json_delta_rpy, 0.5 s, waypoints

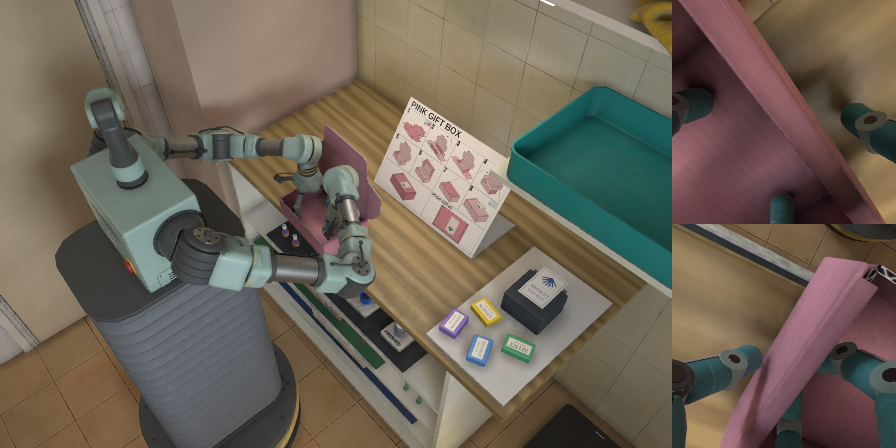R 487 -134 837, 0 0 -100, 7 100 0, 30, tips 0 -25 147, 22 13 147, -13 13 149. L 509 60 820, 1 8 -100, 13 99 8, 92, tips 0 50 147, 56 -27 146, -43 -26 147. Base. Camera -185 -1024 2191, 38 53 -76, 77 -63 -5

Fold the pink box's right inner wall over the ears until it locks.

{"right": {"position": {"x": 0.7, "y": -2.2, "z": -0.3}, "rotation": {"roll": 0.0, "pitch": 0.2, "yaw": -0.1}, "grip": 0.03, "thumb": {"thumb_x": 0.0, "thumb_y": 14.0, "thumb_z": -5.0}, "index": {"index_x": -16.8, "index_y": -10.2, "index_z": -8.0}, "middle": {"middle_x": 22.3, "middle_y": -17.4, "middle_z": -13.8}}, "left": {"position": {"x": -4.4, "y": 2.4, "z": -13.5}, "rotation": {"roll": 1.8, "pitch": 0.1, "yaw": -0.2}, "grip": 0.55, "thumb": {"thumb_x": 0.0, "thumb_y": -0.3, "thumb_z": 0.0}, "index": {"index_x": -6.1, "index_y": 0.6, "index_z": 1.8}, "middle": {"middle_x": 0.4, "middle_y": 1.0, "middle_z": 1.1}}, "base": {"forward": -0.1, "left": -0.1, "turn_left": 0.0}}
